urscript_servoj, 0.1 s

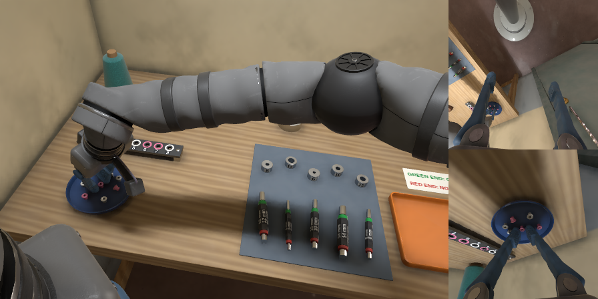R joints 79 8 -96 45 -126 68 -158, 774 -73 22, 41 3 -91, -8 100 0, 13. L joints 101 42 -77 123 -117 128 -149, 390 143 290, 0 0 -100, 13 99 0, 124. Camera 306 113 576, 43 -55 -72, -76 -64 4
servoj([1.3864, 0.1318, -1.6838, 0.7923, -2.2056, 1.1848, -2.7605]) # right
rq_move(228) # right
servoj([1.7624, 0.7257, -1.3447, 2.1412, -2.0483, 2.2317, -2.6007]) # left
rq_move(0) # left

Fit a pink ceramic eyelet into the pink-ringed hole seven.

sync()
